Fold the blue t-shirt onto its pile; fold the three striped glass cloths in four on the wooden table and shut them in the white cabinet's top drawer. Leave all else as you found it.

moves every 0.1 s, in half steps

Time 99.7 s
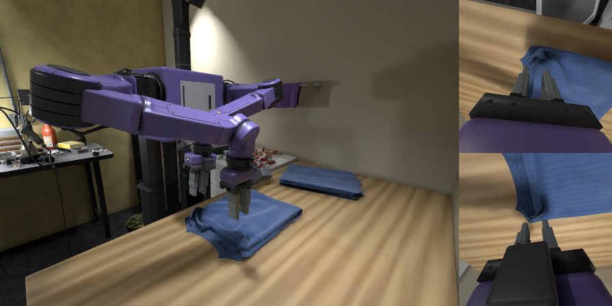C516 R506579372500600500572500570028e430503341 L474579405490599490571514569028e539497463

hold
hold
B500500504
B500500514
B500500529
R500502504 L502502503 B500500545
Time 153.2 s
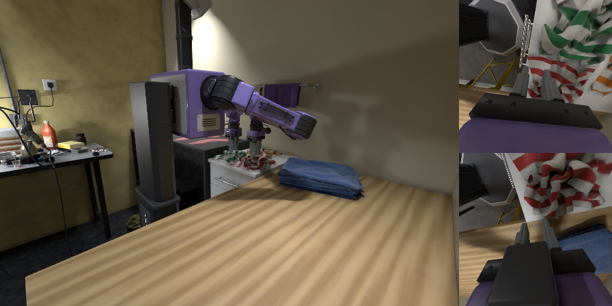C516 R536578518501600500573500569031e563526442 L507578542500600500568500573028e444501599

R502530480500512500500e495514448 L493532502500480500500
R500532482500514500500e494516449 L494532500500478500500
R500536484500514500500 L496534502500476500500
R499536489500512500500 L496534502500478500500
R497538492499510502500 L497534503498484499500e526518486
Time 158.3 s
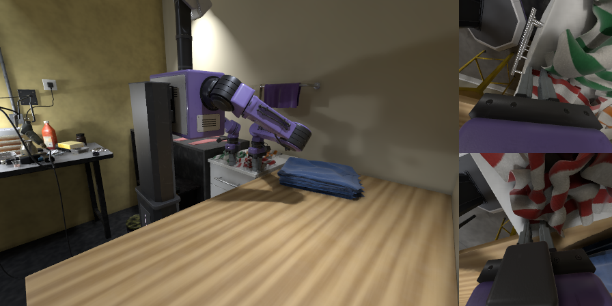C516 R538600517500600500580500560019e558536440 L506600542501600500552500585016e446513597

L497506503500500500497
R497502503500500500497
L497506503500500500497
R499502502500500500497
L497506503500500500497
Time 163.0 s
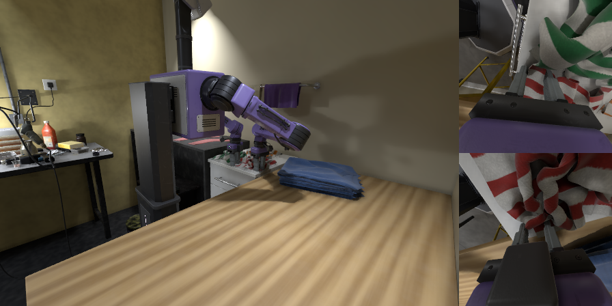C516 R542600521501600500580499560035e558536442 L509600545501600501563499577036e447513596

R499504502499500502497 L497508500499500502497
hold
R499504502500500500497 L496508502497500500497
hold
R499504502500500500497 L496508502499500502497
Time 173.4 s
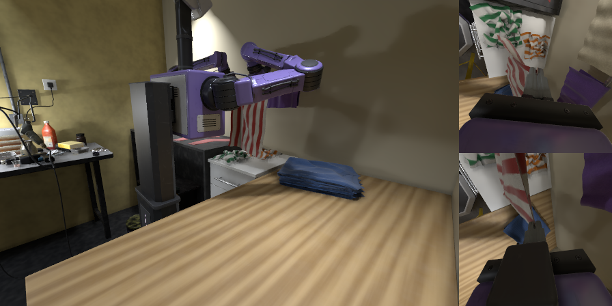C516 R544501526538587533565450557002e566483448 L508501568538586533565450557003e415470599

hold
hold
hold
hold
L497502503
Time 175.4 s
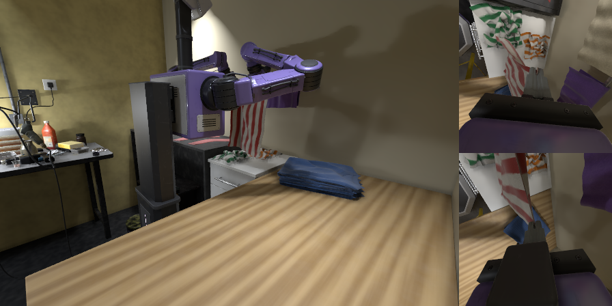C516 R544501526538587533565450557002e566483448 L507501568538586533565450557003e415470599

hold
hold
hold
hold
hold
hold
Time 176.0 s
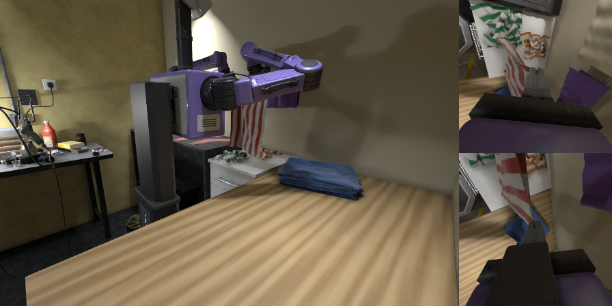C516 R544501526538587533565450557002e566483448 L507501568538586533565450557003e415470599

hold
hold
hold
hold
hold
B500500499
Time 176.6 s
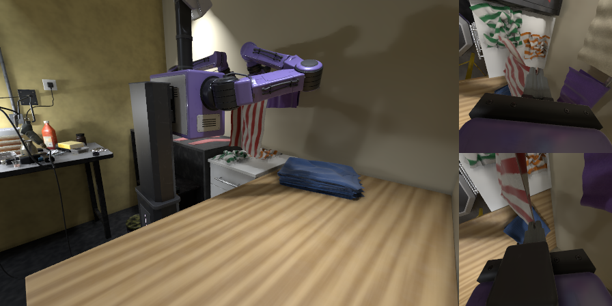C516 R544501526538587533565450557002e566483448 L507501568538586533565450557003e415470599

B500500495
B500500489
B500500482
B500500476
R500500500 B500500470
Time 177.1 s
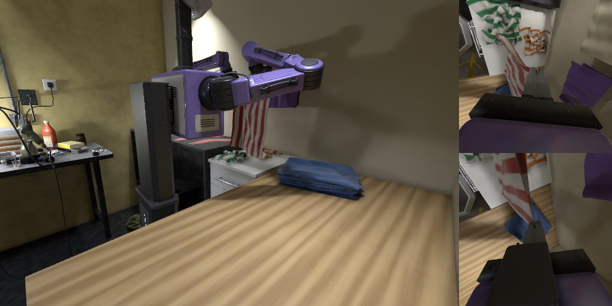C516 R547501521539587531568450554002e565483442 L512501565540586531568450553003e420470600

L499502502 B500500465
L499502502 B500500459
B500500454
R497502501 B500500449
R497502501500502500500 L499502502 B500500445
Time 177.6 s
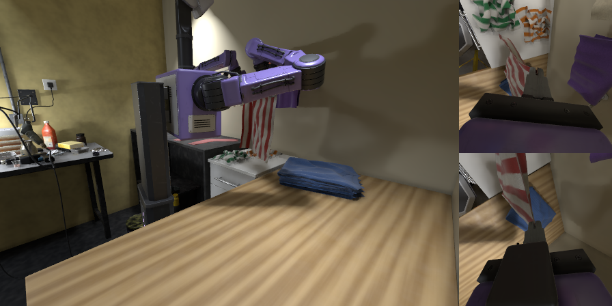C516 R552501506543587525575450544002e559483425 L524501555543587525575450544003e438470602

B500500439
B500500433
R487496494 B500500430
B500500427
B500500423
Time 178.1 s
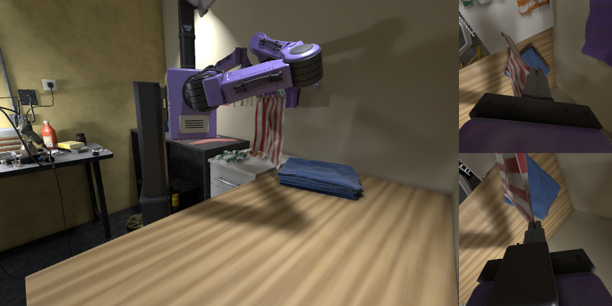C516 R556501477548587513583450523002e544481399 L541501531549586513583450523003e467469599

L496502505 B500500420
B500500417
B500500414
B500500412
R492498499 B500500410
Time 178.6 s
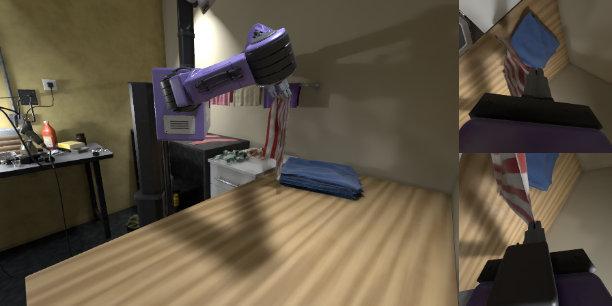C516 R553502444550587499587450498002e518482373 L554502500550587499587450498003e501469587

L494500502 B500500408
B500500406
B500499406
L496498487502502500500 B500499406
B500499405
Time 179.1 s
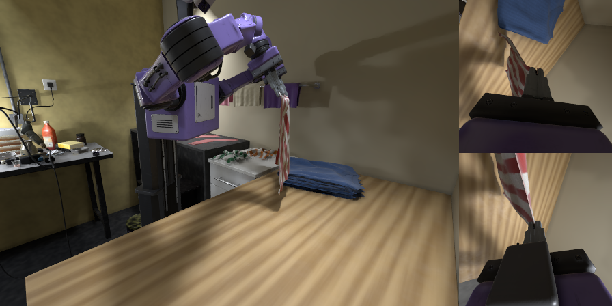C516 R538501411547587482582450471002e479483351 L557502464547587482582450471003e535467559

B500499405
B500499406
B500499407
B499500406
B499500409
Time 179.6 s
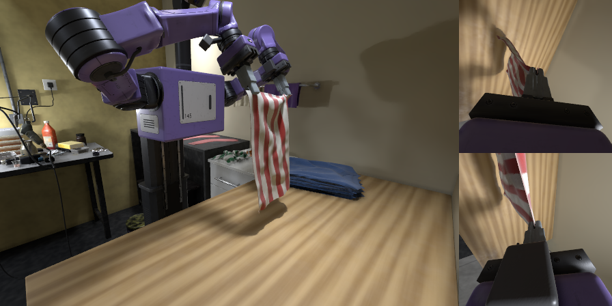C516 R513501385539587469568450446002e438483346 L547502428539587469568450446003e557467525

B500500412
B500500415
B500499418
B500499422
L501500508 B500499425
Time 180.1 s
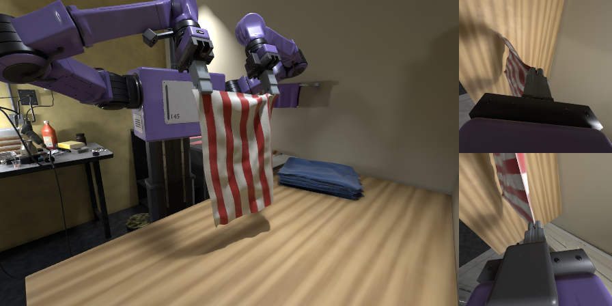C516 R486501368530587460552450430002e401483352 L531502402530587460552450430003e567467490

B500499429
B499499433
B500499437
R500500504 L500500504 B499499442
B499499448
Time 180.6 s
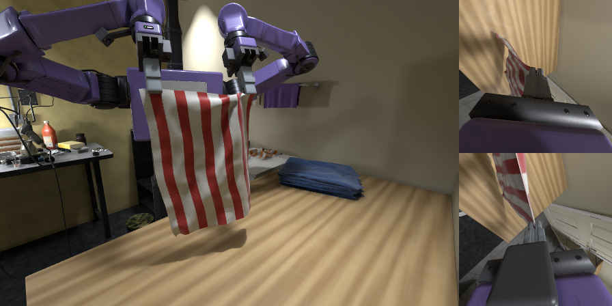C516 R461501361520587454534450420002e375483365 L512502383520587454534450420003e567467461

B499499453
B500499457
B500499462
B500499468
B500499474
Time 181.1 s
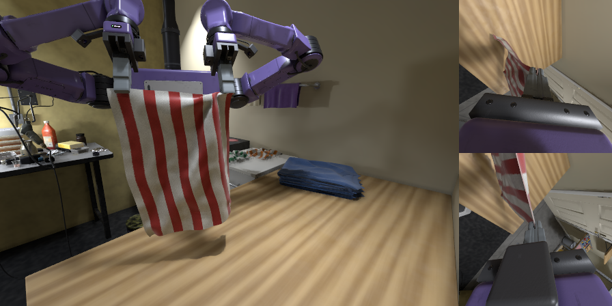C516 R445501360513587452523450416002e360483376 L499502374513587452523450416003e564467443

R501500504 B500499481
L502500507 B499499486
R503500505 L502500507500498500500 B499499492
hold
hold
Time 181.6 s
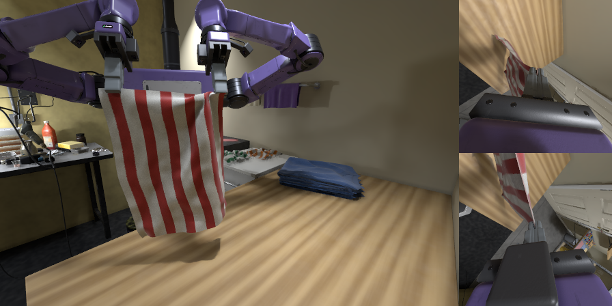C516 R440501360511587451519450415002e356483380 L495502373511587451520450416003e562467438

L500502502
hold
hold
hold
B500500500
hold
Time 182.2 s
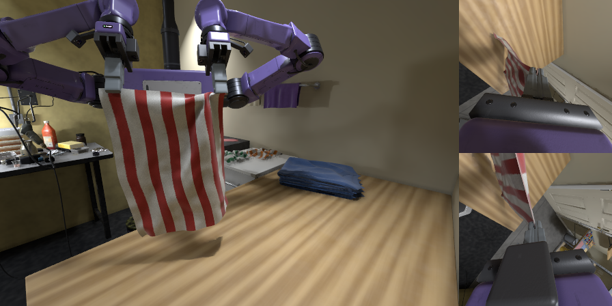C516 R440501360511587451519450415002e356483380 L495502373511587451520450416003e562467438

hold
hold
hold
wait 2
R497506514502500500500 L496506516502500500500
R492512527506500501500 L493510529506500501500
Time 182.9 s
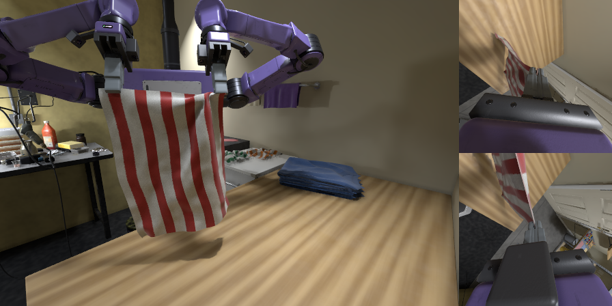C516 R440501360511587452519450415002e356483380 L495502373511587452520450415003e562467438

R487522546510500502500 L489520549510500502500
R484530560514498503500 L486528560514500503500
R483538566518498504500e489512502 L484538568518498504500
R483544564519498505500 L484544568518498502500
R486550560519500505500 L484548562518498502500e504512493
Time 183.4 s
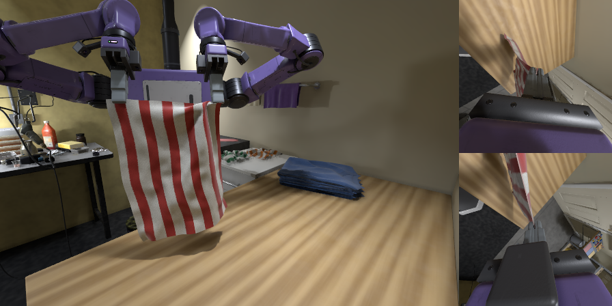C516 R437508371509591460521459411002e353483381 L492508384509591460521459411003e563466441

R485556556518500504500 L486554558518500504500
R486558552518500504500 L487558555518500504500
R489562547518500504500 L489562549518500504500
R492564533516500504500 L493566531516500504500
R497568512512500503500e502552490 L498568510514500503500
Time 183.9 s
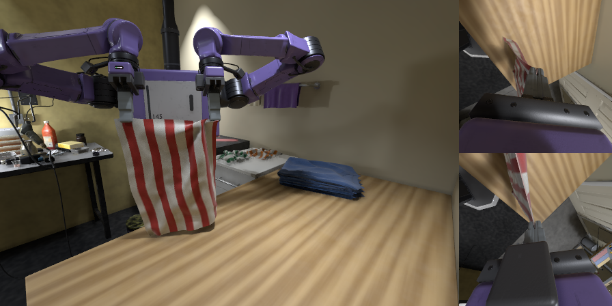C516 R435520381507596472522471407002e351486381 L490520395507596472522471407003e564469440

R502562482e502558490 L504562482
R509556461504500501500e507560489 L509556463e503544470
R512550449e508552492 L512550449
R513546445502500500500e511552490 L515546446
R513542445e514552493 L515542446502500500500
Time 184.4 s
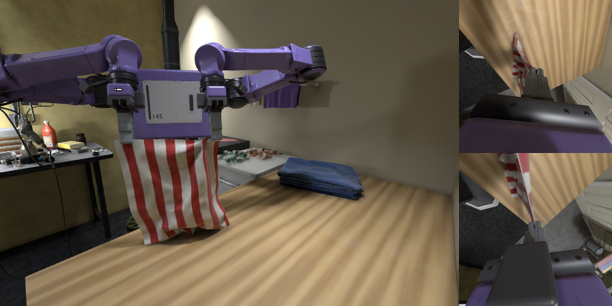C516 R437532374506597476522475406002e352497380 L491532387506597476523475406003e565476435

R513542444502500500500 L515542444
R514540442502500500500 L514540442504500501500
R514540440504500501500 L514540440
R514538440 L514538440504500501500
R514538440502500500500e524540493 L516538440
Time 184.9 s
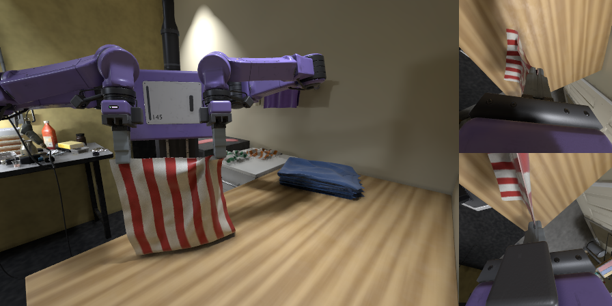C516 R440541361505598479523478405002e354505378 L494540375506597478523478405003e563482430

R514536442502500500500e527540492 L516538442504500501500e487532468
R514538442504500501500 L516540442e486536470
R514540442504500501500 L516540442504500501500e484538470
R514540442504500501500 L514540442504500501500
R514540442504500501500 L514540442504500501500
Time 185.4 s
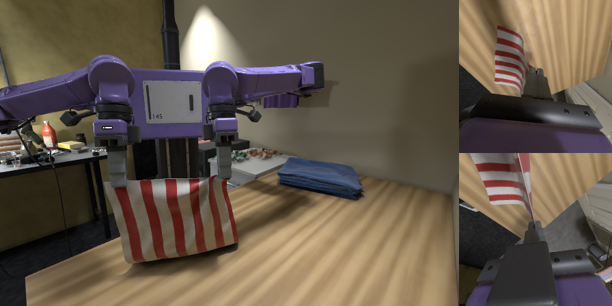C516 R443549349504598482523481404002e359512377 L497549362505598482523481404003e561488425

R514540442504500501500 L514542442503500503500
R514540442504500501500e541532493 L516540442504500501500
R514538442504500499500 L516538442503500503500
R516536440504500499500 L516536440504500501500
R515534438504500501500 L515534438504500501500e465536465
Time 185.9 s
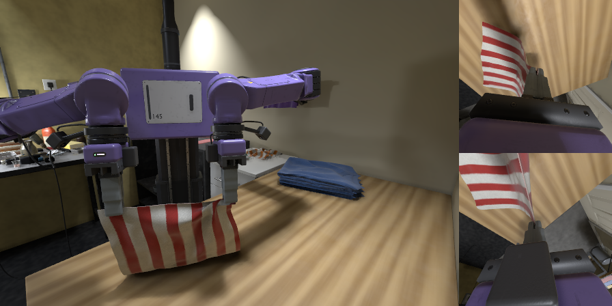C516 R446557336503599486523486404002e366517376 L501557349504599486523486404003e556493419

R515530438504500501500 L515532438504500501500
R515530438504500501500 L517530436504500501500
R515526436504500501500e563512492 L517528436504500501500
R515524436504500501500e572510492 L517524436504500501500
R513518445504500501500 L512520447503500503500
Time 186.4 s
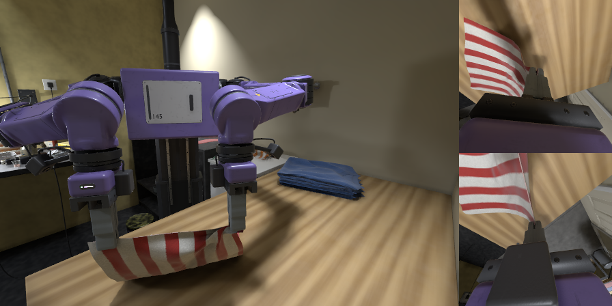C516 R449564322502600491523490403002e377519374 L504564335503599490523490403003e548499412

R510514459 L510514459
R505506477 L505506477
L502500490500500500500
hold
hold
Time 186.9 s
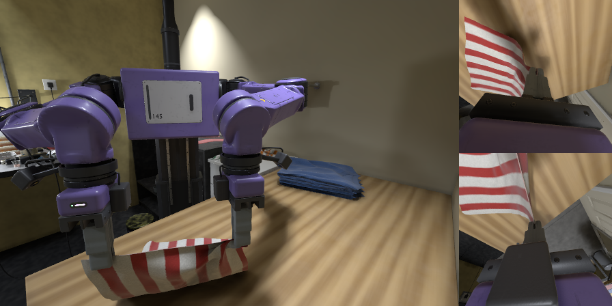C516 R450566316502600491523491403002e382519374 L505566330502600492523492403003e544500409

hold
hold
hold
R497500505 L499500506
R495498505 L497498505
hold
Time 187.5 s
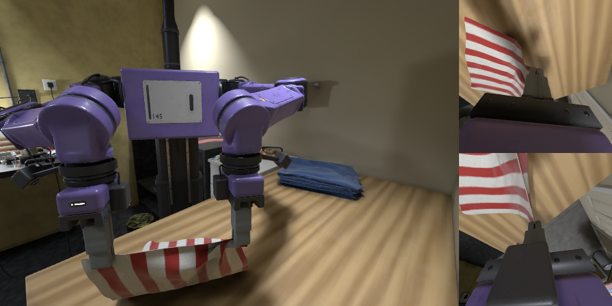C516 R450566316502600491523491403002e382519374 L505566330502600492523492403003e544500409

hold
R497500503
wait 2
R501500513500502500500 L502500509498502500500
R503500521498504500500 L505502514
R508500537496506499500 L512502519496506499500
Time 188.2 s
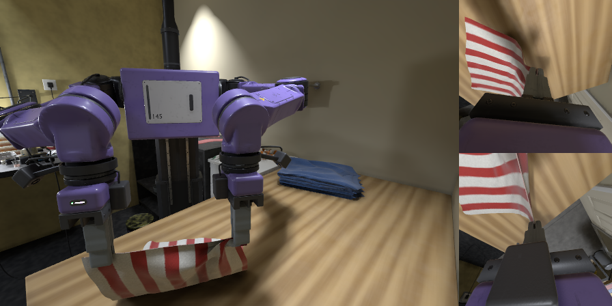C516 R450566318502600491522491403002e381519374 L505565330502600491522491403003e545500410

R509502547496508499500 L515502524496508499500
R510502554496510499500e493514504 L516502528494510499500
R510504556496512499500 L513502532494510499500
R510504556494512499500 L513504534494512499500
R508506555494512499500 L510504535494512499500e528512523
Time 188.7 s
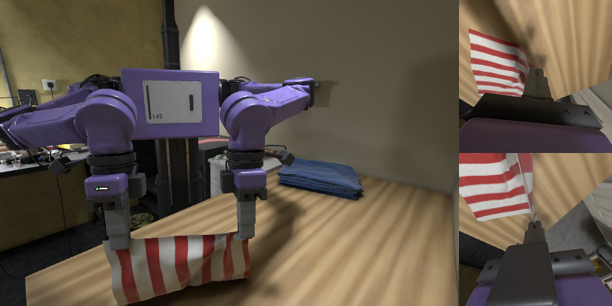C516 R452566328502599487515487402002e376520375 L508566335502599487516487402003e552499415

R506506555494512501500 L510506537494512499500
R504506554494510501500 L509506539494512499500
R504508554494508501500 L507508539492510498500
R500514551492506498500 L507514541492506500500
R499520549492504498500e489516510 L502520544490502500500
